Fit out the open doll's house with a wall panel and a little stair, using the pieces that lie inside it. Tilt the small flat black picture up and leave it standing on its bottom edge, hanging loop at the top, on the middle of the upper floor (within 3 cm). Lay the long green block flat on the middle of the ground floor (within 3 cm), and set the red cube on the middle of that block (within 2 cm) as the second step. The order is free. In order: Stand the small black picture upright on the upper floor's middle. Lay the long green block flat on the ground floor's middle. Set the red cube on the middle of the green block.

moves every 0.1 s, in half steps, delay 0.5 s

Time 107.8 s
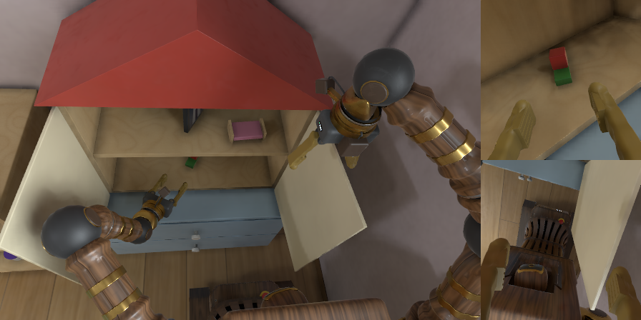C558 R555616320500600500600500509100e611591276 L477726360534534588593499464058e445636285

hold
L499498498
L499498498
hold
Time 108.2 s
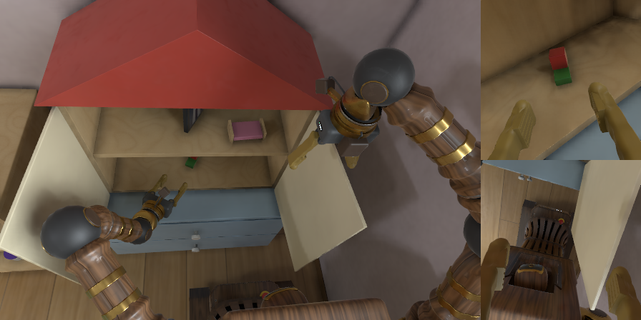C558 R555616320500600500600500509100e611591276 L477726359534534588593499464058e444636285

hold
hold
hold
hold
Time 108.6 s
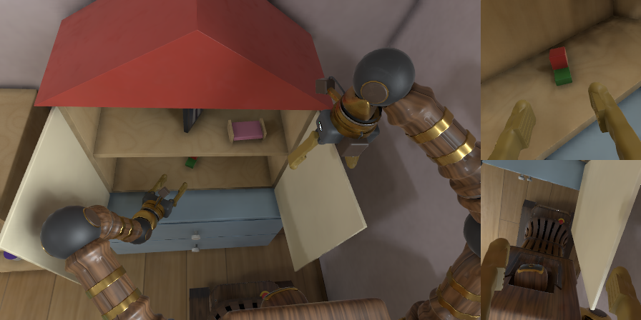C558 R555616320500600500600500509100e611591276 L476726359534534588593499464058e444636284

done
